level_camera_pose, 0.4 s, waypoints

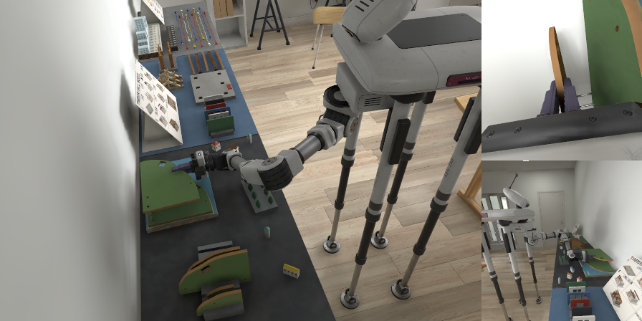R -337 976 1019, -97 1 -23, 1 100 1, 10. Base. Camera 1084, -5 68 73, 100 8 0
R416744505403501477501600501010 B500500500

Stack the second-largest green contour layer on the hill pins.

R416748504403503478502600502000
